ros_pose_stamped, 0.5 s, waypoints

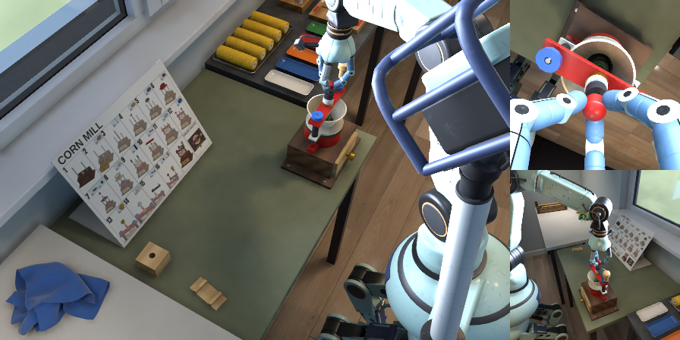R 360 -215 277, -1 7 -100, -1 -100 -7, 17, tips 0 -17 146, 14 8 146, -14 8 146. Base. Camera 20 762 1190, 31 -54 -78, -86 -50 0
pose: {position: {x: 0.3600, y: -0.2152, z: 0.2767}, orientation: {x: -0.999, y: 0.003, z: 0.005, w: 0.036}}
gripper: {position: 0.0170}
thumb: {thumb_x: 0.0000, thumb_y: -0.0170, thumb_z: 0.1456}
index: {index_x: 0.0144, index_y: 0.0077, index_z: 0.1457}
middle: {middle_x: -0.0142, middle_y: 0.0078, middle_z: 0.1455}
base: {forward: 0.0000, left: 0.0000, turn_left: 0.000}

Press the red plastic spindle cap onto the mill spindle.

pose: {position: {x: 0.3603, y: -0.2153, z: 0.2648}, orientation: {x: -0.999, y: 0.003, z: -0.008, w: 0.043}}
gripper: {position: 0.0021}
thumb: {thumb_x: 0.0000, thumb_y: -0.0099, thumb_z: 0.1425}
index: {index_x: 0.0062, index_y: 0.0029, index_z: 0.1416}
middle: {middle_x: -0.0058, middle_y: 0.0024, middle_z: 0.1411}
